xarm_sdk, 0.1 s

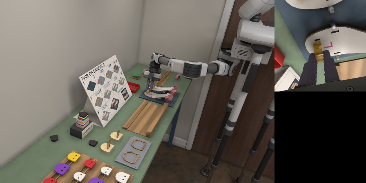R 691 155 50, 1 35 -94, -100 0 -1, 14. Base. Camera 308 1489 761, 29 -83 -47, -92 -38 11
arm.set_servo_cartesian([691.4, 155.0, 50.3, -179.5, 20.2, -90.0])
arm.set_gripper_position(104)
base.move(0.0, 0.0, 0.0)

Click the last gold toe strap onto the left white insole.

arm.set_servo_cartesian([691.4, 155.0, 45.4, -179.4, 20.2, -90.0])
arm.set_gripper_position(61)
base.move(0.0, 0.2, 0.0)
